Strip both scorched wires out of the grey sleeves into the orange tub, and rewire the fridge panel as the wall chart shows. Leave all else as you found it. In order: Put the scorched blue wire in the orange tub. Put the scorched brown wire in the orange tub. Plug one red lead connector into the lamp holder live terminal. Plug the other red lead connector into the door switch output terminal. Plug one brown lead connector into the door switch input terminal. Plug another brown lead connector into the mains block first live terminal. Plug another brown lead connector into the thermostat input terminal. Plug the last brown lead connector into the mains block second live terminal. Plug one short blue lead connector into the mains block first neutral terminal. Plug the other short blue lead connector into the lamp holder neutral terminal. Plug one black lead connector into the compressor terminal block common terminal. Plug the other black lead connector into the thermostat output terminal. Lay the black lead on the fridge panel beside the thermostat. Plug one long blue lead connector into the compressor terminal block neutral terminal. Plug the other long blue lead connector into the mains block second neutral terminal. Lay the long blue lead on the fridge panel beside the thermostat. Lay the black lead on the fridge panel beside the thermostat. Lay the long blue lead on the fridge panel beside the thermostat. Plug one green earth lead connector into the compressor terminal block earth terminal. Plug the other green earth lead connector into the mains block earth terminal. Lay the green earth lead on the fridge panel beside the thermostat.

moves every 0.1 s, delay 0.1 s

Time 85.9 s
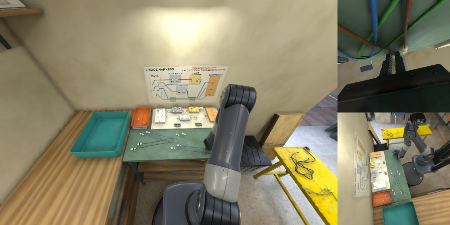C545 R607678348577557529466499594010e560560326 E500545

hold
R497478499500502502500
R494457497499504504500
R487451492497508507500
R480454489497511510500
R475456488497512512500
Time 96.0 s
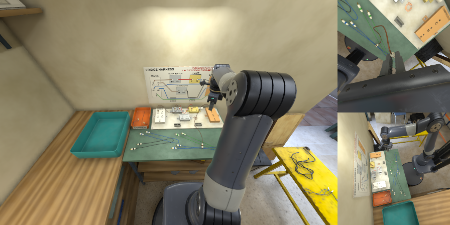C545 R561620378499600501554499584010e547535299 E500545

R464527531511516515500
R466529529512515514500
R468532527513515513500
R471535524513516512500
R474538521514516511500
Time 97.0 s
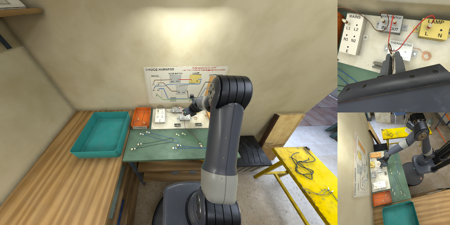C545 R531659404474582551590501544010e543548318 E500545

R494519510
R498509505
hold
hold
R500499499
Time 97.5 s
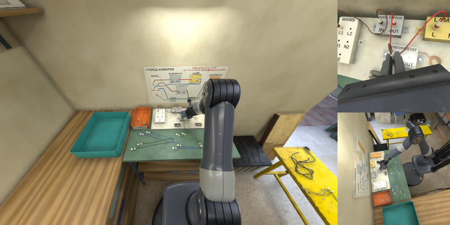C545 R529664407475581553591500542010e542552322 E500545

hold
hold
hold
hold
hold
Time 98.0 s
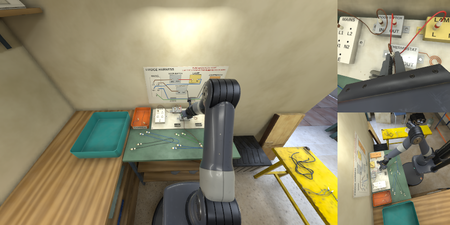C545 R529664407475581553591500543010e542552322 E500545

hold
hold
hold
hold
hold
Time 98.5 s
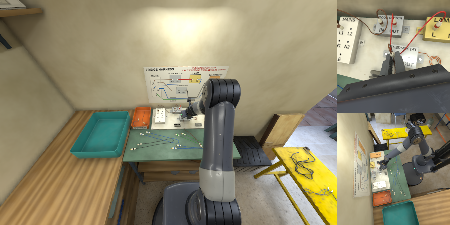C545 R529664407475581553591500543010e542552322 E500545

hold
hold
hold
hold
hold
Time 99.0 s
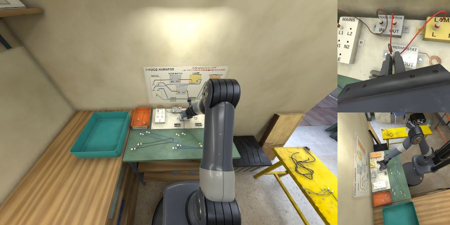C545 R529664407475581553591500543010e542552322 E500545

hold
hold
hold
hold
hold
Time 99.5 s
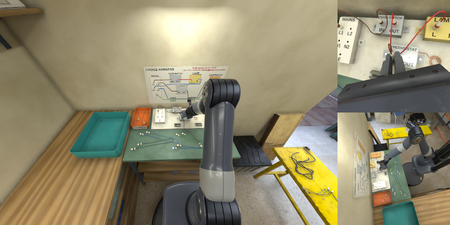C545 R529664407475581553591500543010e542552322 E500545

R503500497
R505502495500499501500
R501502496500496501500
R494502498500492500500
R488501499500488499500
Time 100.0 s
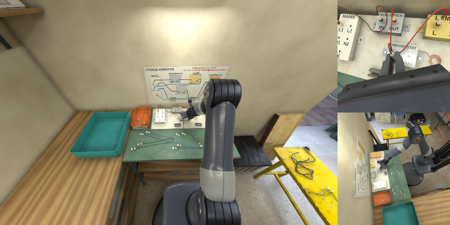C545 R529665406471581552588500548010e543553323 E500545

R487500499500487500500
R490499499500488500500
R496498500500489500500
R503497502500491501500
R509497502500493501500
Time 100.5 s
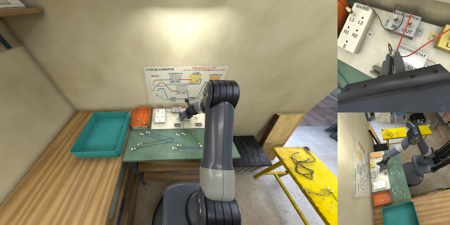C545 R525665406461581544575500566010e544555325 E500545

R511497503500494500500
R511498503500495500500
hold
R502499500
hold
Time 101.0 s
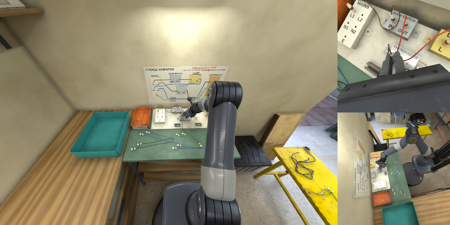C545 R529665408458581541570501571010e547556326 E500545

R501499499
hold
R501501498501500499500
R500503497
R500503498
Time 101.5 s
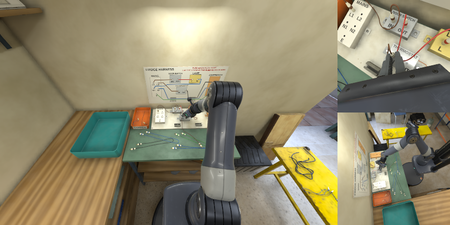C545 R529665407459581542570499571010e547556326 E500545

R500504499
R501505499
R501505499
hold
hold
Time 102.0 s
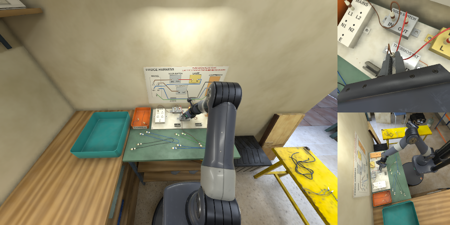C545 R529667408458580542570499571010e547557327 E500545

hold
R500506499
R500509499
R500511499
R501513499
hold
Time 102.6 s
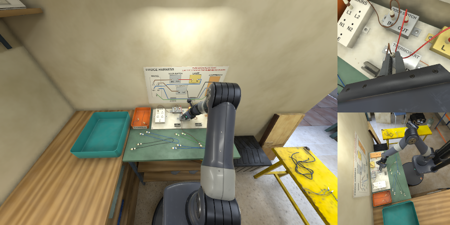C545 R529668408458580543570499571010e548558328 E500545

R501509498
R501503498
R501498498
R501497498
hold
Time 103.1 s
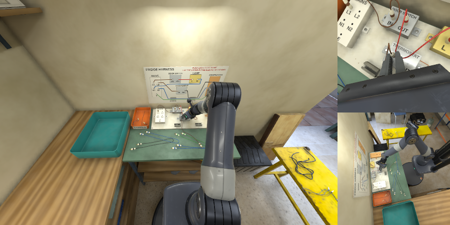C545 R529668407459581542570499571010e547558327 E500545

hold
R501498498
R501499498500500500514
hold
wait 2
R502497499500500500504
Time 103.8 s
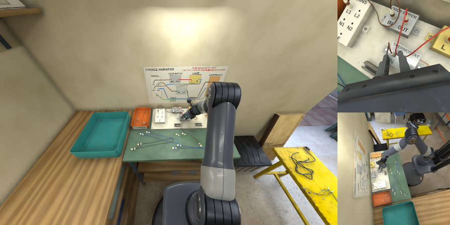C545 R529668407459581542570499571024e547558327 E500545

R506481494498501499500
R511465487496501496500
R513464482490503491500
R514473479484505486500
R514486475482506483500
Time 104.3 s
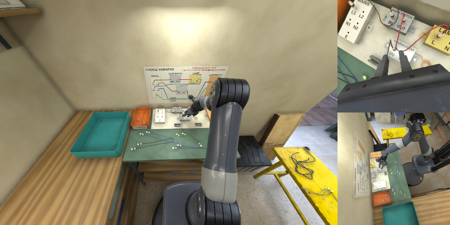C545 R534655401468588534573500568028e545547317 E500545

R514497469481506482500
R513503466480506483500
R513505466480506484500
R514506465479506484500
R513507465479506484500
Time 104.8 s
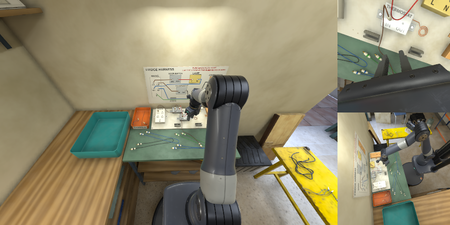C545 R541655385499600501580500560028e540547316 E500545

R513506465479507485500
R513506465478506486500
R513506465477506486500
R513506465478506487500
R512506465478506488500
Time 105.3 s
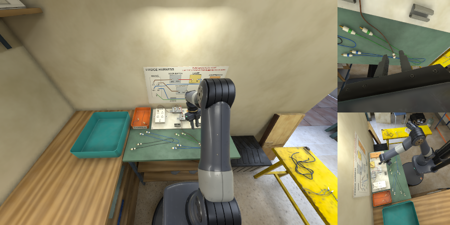C545 R548658366523589460587500550028e537554324 E500545

R512506465477506488500
R511509468478506489500
R510512473480505490500
R507515483487503494500
R503517492494502498500
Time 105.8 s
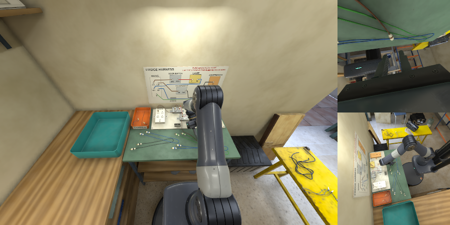C545 R554664349532561427591500540028e537568335 E500545

R501511496498501499500
hold
hold
hold
R503508497500498500494
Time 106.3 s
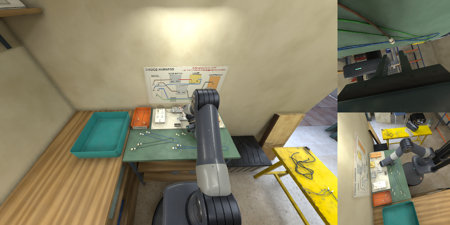C545 R555668348532558425592499539028e537570336 E500545

R506516495500497500500
R505517495500497500500
R504514496
R502511498
R501509499
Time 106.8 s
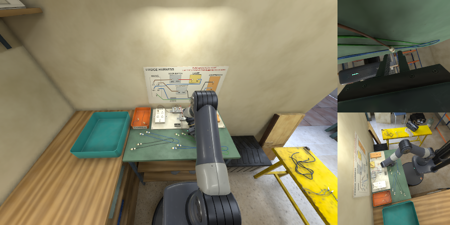C545 R557675347535558426591499543022e537575339 E500545

R500505499
hold
R500500499501499501478
hold
R500499499500500500500
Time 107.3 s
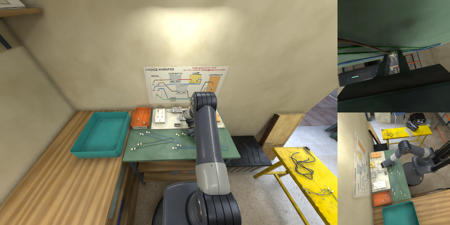C545 R557677347535558427590500543015e537575339 E500545

hold
R500500499
hold
hold
R495482504505501503500
R489465511511502505500
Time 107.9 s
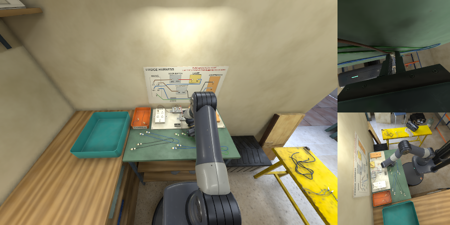C545 R556676347535559427590500543010e537572337 E500545

R480464519515502507500
R472471528518503509500
R469476531519503509500
R469476532520503509500
R468475532521503509500
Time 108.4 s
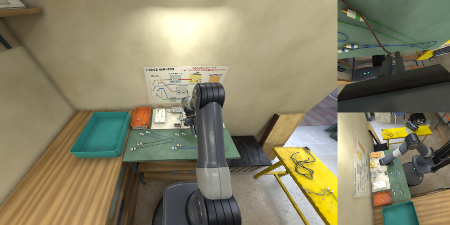C545 R543659361522583449592500539010e534555325 E500545

R468476532521503508500
R468479533521503508500
R466482535521503509500
R465491536521503509500
R463499538522503508500
